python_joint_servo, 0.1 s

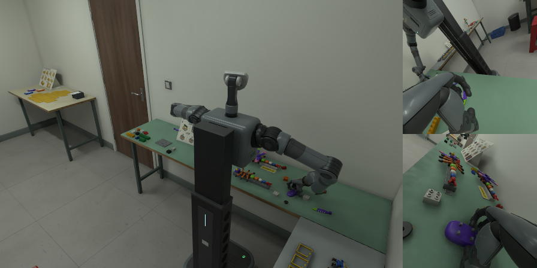R joints 15 76 -68 89 -35 22 77, 401 -311 782, -1 2 -100, 52 85 1, 24, tips 17 18 108, 26 74 109, 6 44 70, -13 40 62. L joints 26 79 -42 72 115 -98 -132, 397 520 923, -2 -2 -100, 59 81 -3, 14, tips 18 -25 108, 26 -67 109, 6 -44 75, -13 -40 67. Torso joints 759. Base. Camera -986 -601 1889, 70 54 -46, 61 -79 0
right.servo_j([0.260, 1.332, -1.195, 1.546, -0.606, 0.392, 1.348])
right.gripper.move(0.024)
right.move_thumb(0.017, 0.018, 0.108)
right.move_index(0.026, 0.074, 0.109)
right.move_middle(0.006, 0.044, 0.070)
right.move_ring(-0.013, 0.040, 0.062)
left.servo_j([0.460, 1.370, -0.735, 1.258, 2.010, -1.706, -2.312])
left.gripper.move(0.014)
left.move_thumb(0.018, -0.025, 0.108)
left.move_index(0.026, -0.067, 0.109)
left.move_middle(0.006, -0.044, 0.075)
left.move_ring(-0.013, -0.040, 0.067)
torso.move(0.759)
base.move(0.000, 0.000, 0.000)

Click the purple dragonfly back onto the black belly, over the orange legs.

right.gripper.move(0.010)
right.move_thumb(0.018, 0.025, 0.106)
right.move_index(0.026, 0.066, 0.107)
right.move_middle(0.006, 0.044, 0.067)
right.move_ring(-0.013, 0.040, 0.060)
